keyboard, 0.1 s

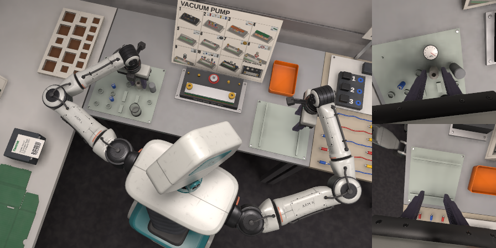R 430 1285 409, 0 100 0, 24 0 97, 56. L -214 1380 610, 0 100 0, 96 0 -28, 43. Base. Camera 2267, 0 96 29, 100 1 0

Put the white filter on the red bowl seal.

L> x40
